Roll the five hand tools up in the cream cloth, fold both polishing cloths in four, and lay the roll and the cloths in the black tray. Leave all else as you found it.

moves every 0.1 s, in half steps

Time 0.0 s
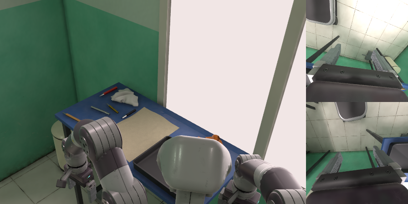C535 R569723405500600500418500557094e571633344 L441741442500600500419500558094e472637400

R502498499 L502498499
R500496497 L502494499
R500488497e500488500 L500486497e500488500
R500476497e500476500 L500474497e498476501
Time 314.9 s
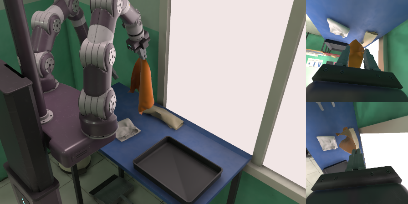C535 R492672579519592534566463565002e466586500 L454720604557572460557500582043e409619594

hold
hold
hold
hold
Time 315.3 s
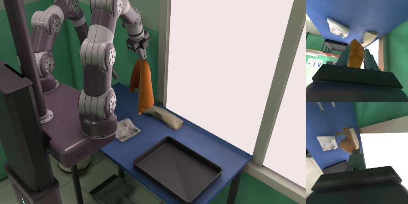C535 R492672579519592534566463565002e466586500 L454720604557572460557500582043e409619594

hold
hold
hold
hold
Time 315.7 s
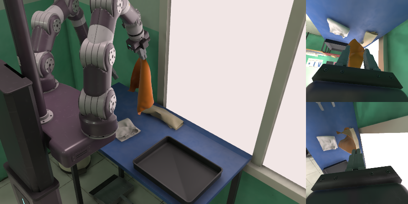C535 R492672579519592534566463565002e466586500 L454720604557572460557500582043e409619594

hold
hold
hold
hold
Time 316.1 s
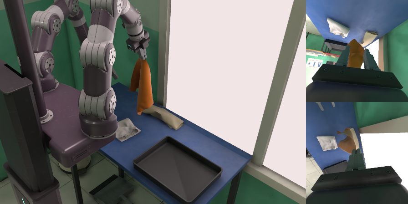C535 R492672579519592534566463565002e466586500 L454720604557572460557500582043e409619594

hold
hold
hold
hold
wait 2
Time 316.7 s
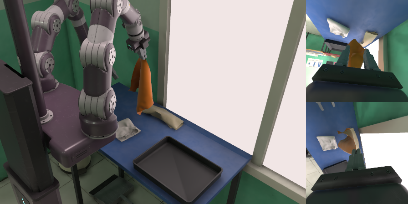C535 R492672579519592534566463565002e466586500 L454720604557572460557500582043e409619594

L504500492500496500500
L507504487500490503503
L514508479501482504500
L518512471502474506500
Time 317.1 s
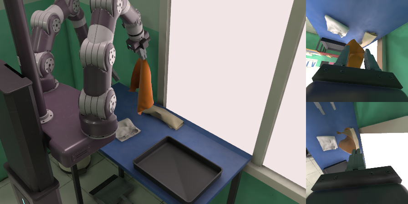C535 R492672579519592534566463565002e466586500 L455722601559573465551501586046e410618592

Re501502502 L519512470502470506500e518484481
L518514468503468508500
L518516468503468508500
L518516468502468506500
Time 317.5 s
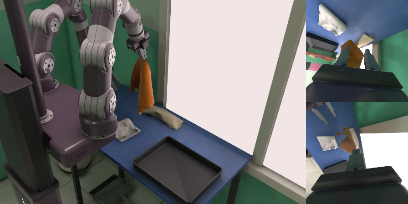C535 R492672579519592534566463565002e466586500 L460725595561577480529501596046e414615587

L518516468502468506500
Re500498500 L518514468503468508500e521502448
Re500498503 L521510471503468508500e517502441
Re501498502 L523506474502470506500e516504442
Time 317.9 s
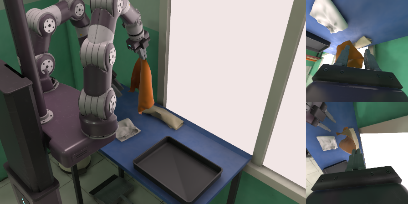C535 R492672579519592534566463565002e466586500 L465729588560580498502500600046e419616576

L529498482501482504500e515500458
Re500502500 L537490489e512500470
L539486495e511498479
Re500500500 L536484500e508498484
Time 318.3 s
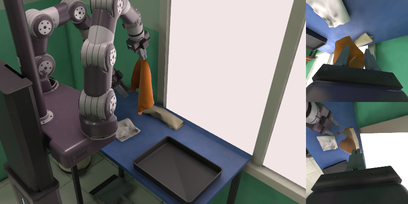C535 R492673579519592534566463565002e466586500 L473727587558581502497500600046e422616569

L526488500
R498498497 L516492498
L508494497
hold
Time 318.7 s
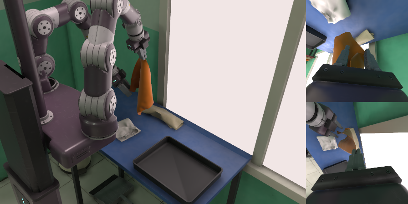C535 R492672579519592534566463565002e466586500 L476726586558581502497500600046e423615567

hold
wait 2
L499498498500500500460
L499498498500500500460
L499500498500500500476
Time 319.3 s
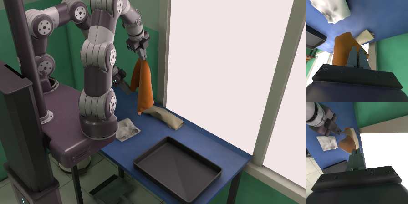C535 R492672579519592534566463565002e466586500 L476726587558581501497500600002e423615567

hold
hold
hold
hold
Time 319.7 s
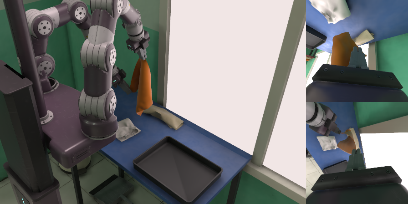C535 R492672579519592534566463565002e466586500 L476726587558581501497500600002e423615567

hold
hold
hold
hold
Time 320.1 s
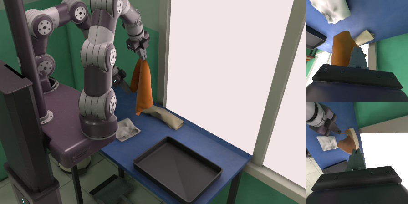C535 R492672579519592534566463565002e466586500 L476726587558581501497500600002e423615567

hold
hold
hold
hold
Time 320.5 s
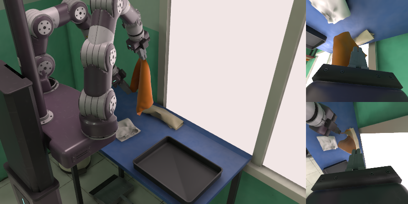C535 R492672579519592534566463565002e466586500 L476726587558581501497500600002e423615567

hold
hold
hold
hold
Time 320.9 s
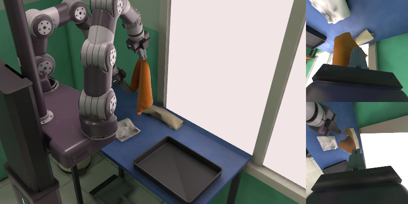C535 R492672579519592534566463565002e466586500 L476726587558581501497500600002e423615567

hold
R497498500 L495494504503502500500
R497500502501500502500 L489490511507506505500
R495502507502500503500 L477482523510510510500
